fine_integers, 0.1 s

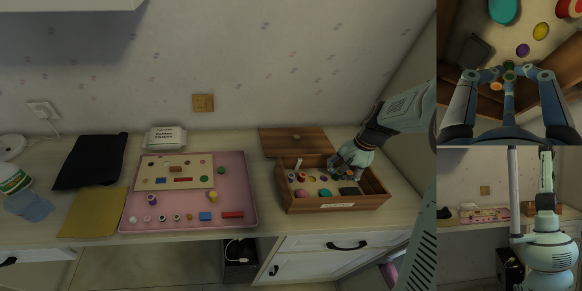R 456 -237 53, 7 1 -100, 98 18 7, 21, tips 0 -18 146, 16 9 146, -16 9 146. Base. Head -3 46. Camera 57 206 617, 70 -3 -72, -5 -100 0
45624,-23689,5299,19863,23746,768,2051,0,-1794,14572,1581,923,14591,-1624,888,14627,0,0,0,-494,7977

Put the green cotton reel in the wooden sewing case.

45624,-23690,4699,19860,23740,764,551,0,-962,14182,416,383,13998,-462,277,14034,5,15,0,-502,7979
